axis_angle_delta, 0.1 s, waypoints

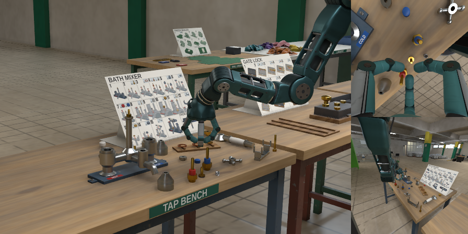R 386 338 966, 5 -8 -100, -99 -13 -4, 21, tips 0 -20 136, 16 9 136, -16 9 136. Base. Camera -619 1684 1465, 62 -75 -24, -77 -64 1

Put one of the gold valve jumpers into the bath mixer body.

position: -1.5 0.8 -3.5; rotation: 0.63 0.45 0.63 0.7; gripper: 2.3; thumb: 0.0 0.0 0.0; index: 0.1 0.1 0.1; middle: -0.1 0.1 0.0
